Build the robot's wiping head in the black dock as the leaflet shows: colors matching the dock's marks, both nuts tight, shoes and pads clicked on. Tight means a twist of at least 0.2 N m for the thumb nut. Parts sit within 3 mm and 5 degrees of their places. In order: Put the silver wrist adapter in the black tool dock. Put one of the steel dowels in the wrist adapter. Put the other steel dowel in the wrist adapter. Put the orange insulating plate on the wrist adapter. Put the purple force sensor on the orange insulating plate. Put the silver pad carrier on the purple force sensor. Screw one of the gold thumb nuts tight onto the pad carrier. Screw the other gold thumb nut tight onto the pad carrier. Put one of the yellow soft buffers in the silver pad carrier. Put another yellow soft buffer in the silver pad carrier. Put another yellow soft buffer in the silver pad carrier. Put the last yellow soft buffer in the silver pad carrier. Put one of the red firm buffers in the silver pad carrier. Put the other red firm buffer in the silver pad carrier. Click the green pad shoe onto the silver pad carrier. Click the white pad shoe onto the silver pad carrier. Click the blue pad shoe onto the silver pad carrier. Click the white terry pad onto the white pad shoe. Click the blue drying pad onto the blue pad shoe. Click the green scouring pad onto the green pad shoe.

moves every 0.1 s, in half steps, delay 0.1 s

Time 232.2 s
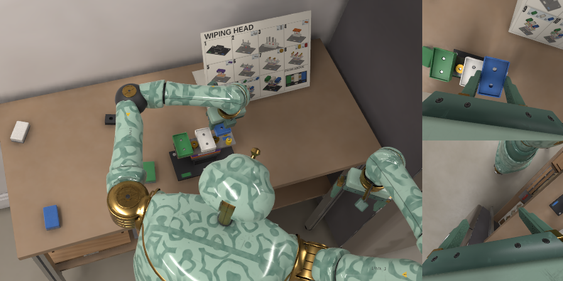C559 R628802387500600500405500530110e642735316 L542838463492598519593500536049e475789451

L527542493499510498500e523544499
L504530498
hold
hold
hold
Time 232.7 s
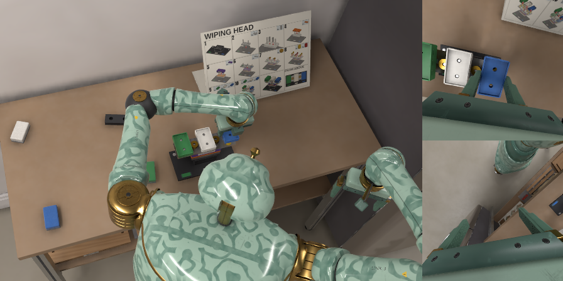C559 R628802387500600500405500530110e642735316 L546844462494598519595500532049e477795451

hold
L499502498
L500504496
L500508494
L498510496
L498512501
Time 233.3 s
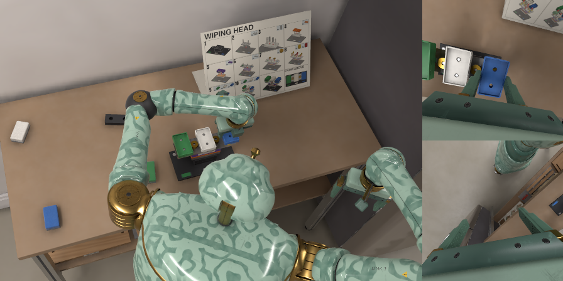C559 R628802387500600500405500530110e642735316 L546845462494598519595500532049e477796451

L500510500
L500510500
L499510498
L499514498
L499512498
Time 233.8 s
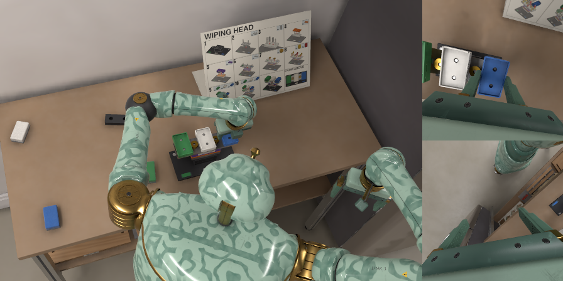C559 R628802387500600500405500530110e642735316 L546848462494598520595500532049e477798451

L499510498
L499516498
L499520498
L499524498
L499526498
